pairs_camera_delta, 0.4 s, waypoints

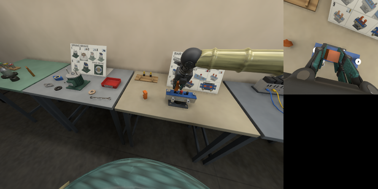R 239 -62 624, 9 42 90, 97 15 -17, 31. Base. Camera 532, 0 -74 -67

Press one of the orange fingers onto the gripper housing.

position x=+0 y=+8 z=+6 rotation rx=+0.6 ry=-0.5 rz=-0.5 grip=-31 | base forward=+0 left=+0 turn_left=+0.0
